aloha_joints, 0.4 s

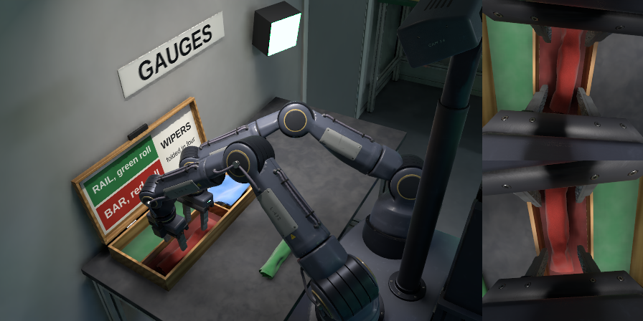R joints -21 72 10 50 -24 66 -53, 591 84 73, 0 12 -99, 100 -1 0, 54. L joints -25 62 -48 71 33 61 -109, 593 179 74, 0 -12 -99, -100 1 0, 55. Torso joints 493. Base. Camera -132 771 1068, 48 -62 -62, -82 -57 -7
[-0.443, 1.085, -0.842, 1.235, 0.568, 1.067, -1.908, 0.50, -0.374, 1.256, 0.182, 0.879, -0.422, 1.146, -0.920, 0.49, 0.493, 0.000, 0.000, 0.000]

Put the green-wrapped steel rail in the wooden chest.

[-0.467, 1.043, -0.856, 1.238, 0.545, 1.107, -1.892, 0.50, -0.387, 1.219, 0.187, 0.878, -0.415, 1.187, -0.917, 0.49, 0.492, 0.000, 0.000, 0.000]
